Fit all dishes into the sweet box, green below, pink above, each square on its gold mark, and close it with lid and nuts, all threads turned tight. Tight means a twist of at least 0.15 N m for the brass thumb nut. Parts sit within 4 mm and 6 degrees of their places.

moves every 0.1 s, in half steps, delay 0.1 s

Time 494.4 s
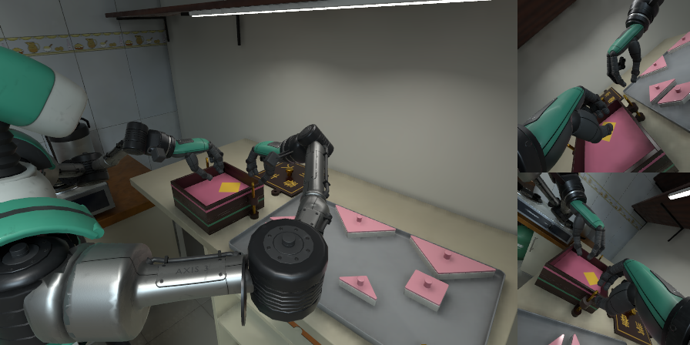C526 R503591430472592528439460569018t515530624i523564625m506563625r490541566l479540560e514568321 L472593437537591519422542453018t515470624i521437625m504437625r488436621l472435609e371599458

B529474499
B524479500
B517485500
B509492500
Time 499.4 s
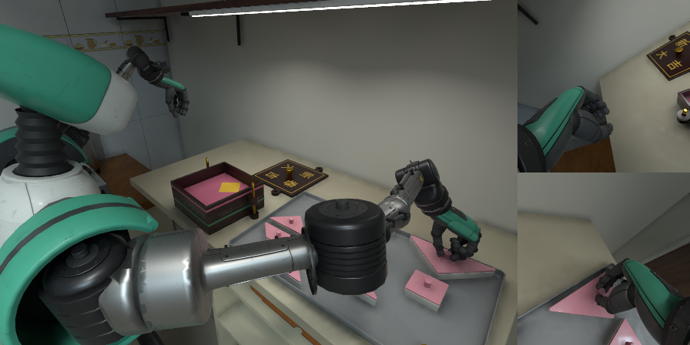C526 R607620385500600500597500476008t515534624i524556626m506557625r490541566l479540560e528561325 L427570511500600500440500420018t515470624i521437625m504437625r488436621l472435609e354575462

hold
Ri500498499r500500497l500500498
Rt501505499r500500497l500500498
R500496500l500501498
hold
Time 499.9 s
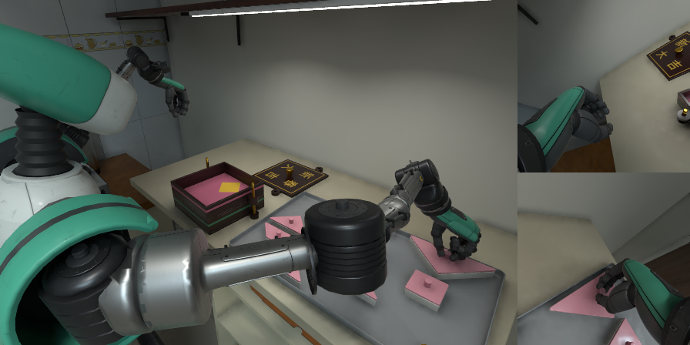C526 R607620385500600500597500476006t515535624i524556625m506556625r490540562l479540556e528561325 L427570511500600500440500420018t515470624i521437625m504437625r488436621l472435609e354575462

Rr499501499l500501499
Rt500505499
Rr500501499
Rt500506499l501500499
R499494498
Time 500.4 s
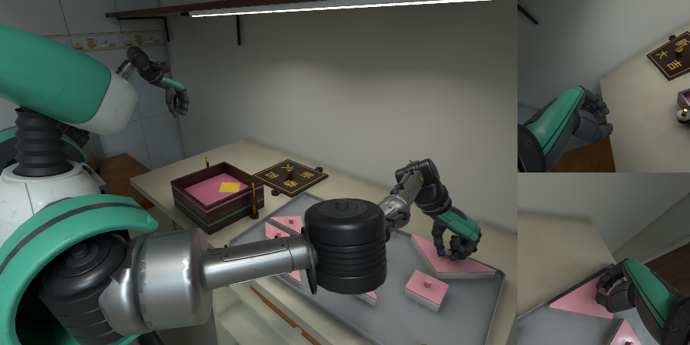C526 R607620385500600500597500476006t516535624i524556625m506556625r490541560l478541554e528561325 L427570511500600500440500420018t515470624i521437625m504437625r488436621l472435609e354575462

R499486498t499506498i499497499m500496499r500500499
R492474502500496500500
R479460508500488500500
R455448514500476500500t500507498r499501499l500500499
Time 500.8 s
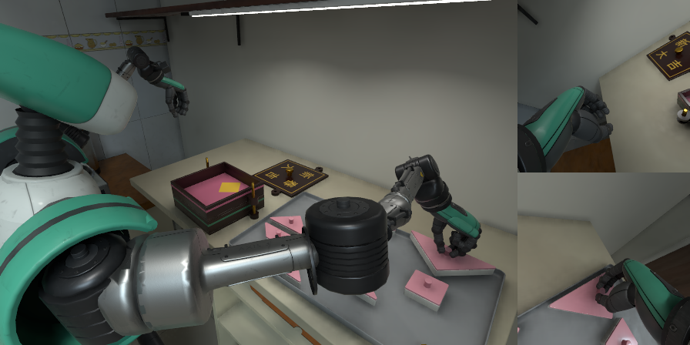C526 R606617385500600500598500478006t515535624i523556625m506556626r490541559l479541553e528560324 L427570511500600500440500420018t515470624i521437625m504437625r488436621l472435609e354575462

R428442523500460500500m500496498
R401442532500444500500e500468433
R378444541501432502500e497470435
R367444545499424503500
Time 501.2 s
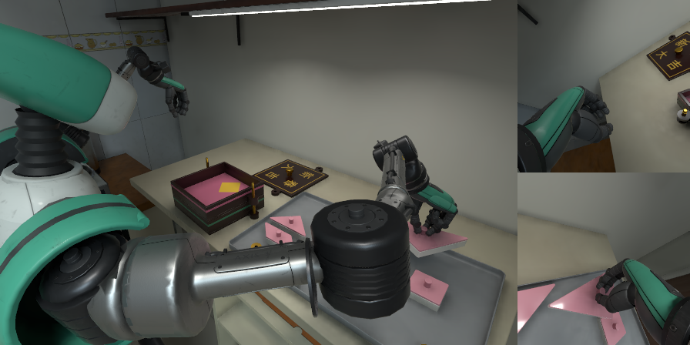C526 R590605391501600500599499510006t515535624i523556625m506556626r490542558l478541553e528555313 L427570511500600500440500420018t515470624i521437625m504437625r488436621l472435609e354575462

R365444546499422503500
R366444548501422502500
R366444548501422502500
R363446547499422503500e496484498 Le501500502
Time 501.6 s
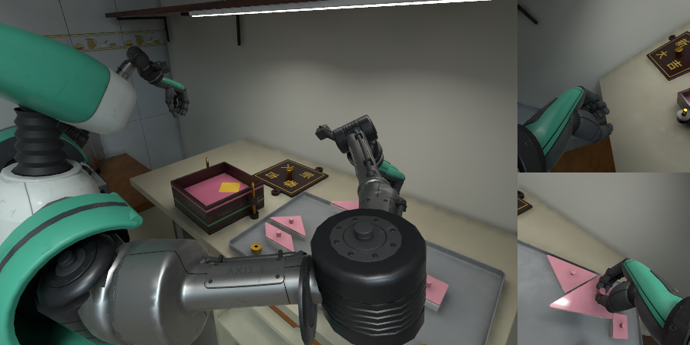C526 R558592403501600500575499567006t515535624i523556625m506556626r490542558l478541553e527551302 L427570511500600500440500420018t515470624i521437625m504437625r488436621l472435609e354575462

R363452547499422503500e497482506
R364464549501422502500e499488519
R366476548501424502500e502496531
R365490546499424503500e503500545
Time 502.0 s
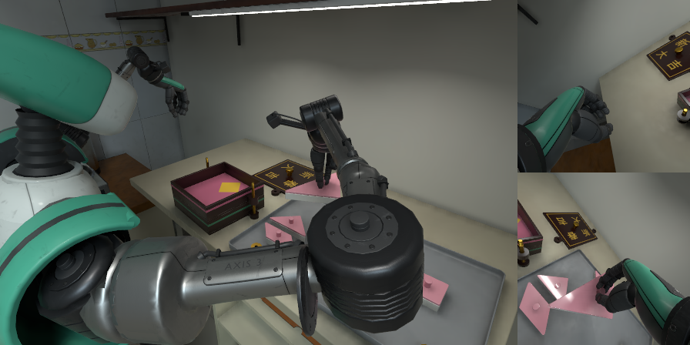C526 R534585412502600500535500594006t515535624i523556625m506556626r490542558l478541553e526549304 L427570511500600500440500420018t515470624i521437625m504437625r488436621l472435609e354575462

R363496547499422503500e503502556
R364498549499422503500e500502567
R364498549502422503500e496508581
R364502549502422503500e490510594
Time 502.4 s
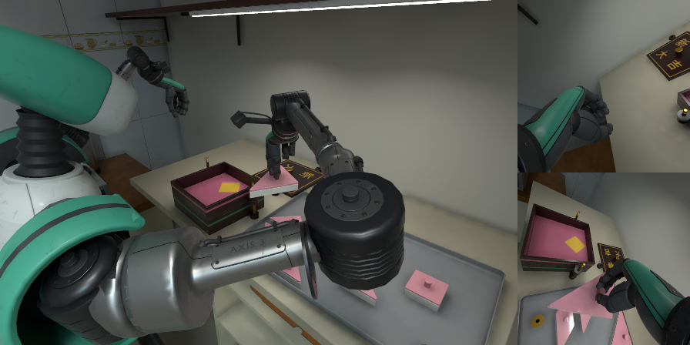C526 R506584422501600499480501598006t515535624i523556625m506556626r490542558l478541553e527548315 L427570511500600500441500420018t515470624i521437625m504437625r488436621l472435609e354575462

R366506548499424503500e482512601
R365516546499424503500e472518611
R363528547501422502500e462530614
R371536545501428502500e452536613
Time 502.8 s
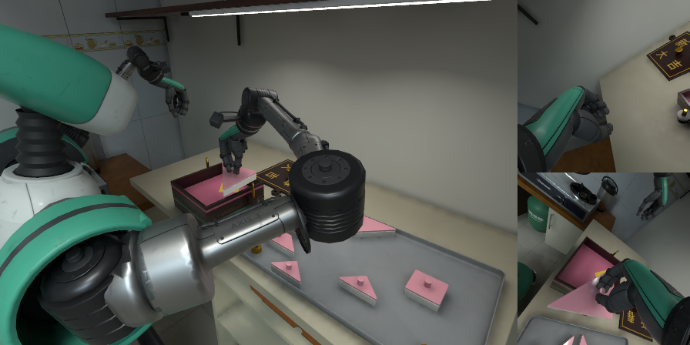C526 R479587433501600499431501573006t515535624i523556625m506556626r490542558l478541553e524551336 L427570511500600500440500420018t515470624i521437625m504437625r488436621l472435609e354575462

R386540538501436502500e445534604
R411534531501450502500e448526578
R441522518501466502500
R468510509500482500500
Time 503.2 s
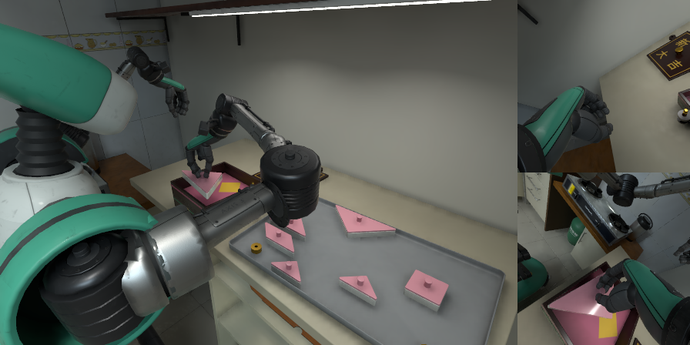C526 R457595441500600500407500538006t515535624i523556625m506556626r490542558l478541553e514557358 L427570511500600500440500420018t515470624i521437625m504437625r488436621l472435609e354575462

R488502503
hold
hold
hold
